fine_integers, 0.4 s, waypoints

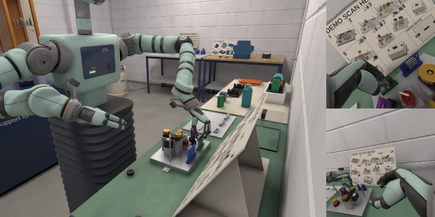R 389 -235 211, 14 81 -57, 98 -17 0, 35, tips 13 15 104, 20 63 105, 6 63 105. L 545 45 72, 0 -17 -99, -100 -1 0, 8, tips 13 -29 104, 17 -49 105, 4 -49 105. Base. Camera 803 -643 469, -49 80 -36, 85 52 -2
38931,-23481,21135,-18062,-15110,-9386,3542,1260,1502,10447,1975,6301,10516,553,6306,10508,54536,4489,7195,21426,-21281,1822,784,1323,-2877,10434,1736,-4892,10520,393,-4949,10524,0,0,0

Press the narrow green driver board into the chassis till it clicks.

38928,-23461,21141,-18066,-15109,-9377,3557,1281,1482,10448,1967,6360,10525,555,6300,10512,54524,4501,7048,21430,-21275,1829,0,1523,-4777,9634,1736,-3592,10020,393,-4349,10224,-7,2,0
